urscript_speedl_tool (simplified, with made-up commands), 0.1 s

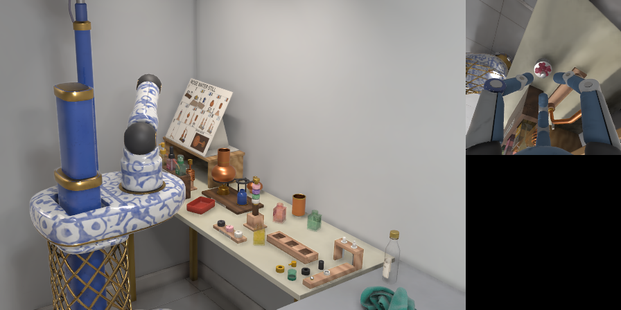R -368 899 2578, 0 100 0, 81 0 58, 39, tips 0 -27 146, 24 14 147, -24 14 147. Base. Camera 996, 0 32 95, 100 -1 0

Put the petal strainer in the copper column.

speedl(in_tool([0.000, -0.001, 0.007, 0.01, -0.01, 0.05]), a=5)
rq_move(185)
set_thumb([0.000, 0.000, 0.000])
set_index([0.000, 0.000, 0.000])
set_middle([0.000, 0.000, 0.000])
set_base([0.000, 0.000, 0.00])
